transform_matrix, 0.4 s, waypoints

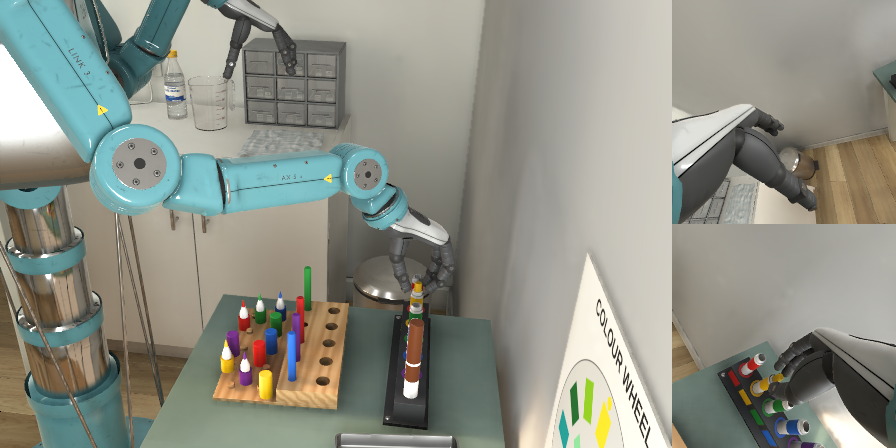R 535 -355 112, 0 0 -100, 99 -13 0, 19, tips 15 31 124, 24 65 126, 6 65 125. L 403 71 340, 0 0 -100, -100 0 0, 96, tips 15 12 123, 21 -106 124, 4 -106 125. Base. Camera 135 -1096 630, 30 84 -45, 94 -33 2
right matrix: 0.129 0.992 0.002 0.535 0.992 -0.129 -0.002 -0.355 -0.002 0.002 -1.000 0.112; gripper: 0.019; thumb: 0.015 0.031 0.124; index: 0.024 0.065 0.126; middle: 0.006 0.065 0.125
left matrix: 0.000 -1.000 0.000 0.403 -1.000 0.000 0.000 0.071 0.000 0.000 -1.000 0.340; gripper: 0.096; thumb: 0.015 0.012 0.123; index: 0.021 -0.106 0.124; middle: 0.004 -0.106 0.125
base: 0.000 0.000 0.000

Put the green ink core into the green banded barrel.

right matrix: 0.129 0.992 0.002 0.533 0.992 -0.129 -0.002 -0.353 -0.002 0.003 -1.000 0.123; gripper: 0.022; thumb: 0.015 0.027 0.124; index: 0.024 0.066 0.126; middle: 0.006 0.066 0.126
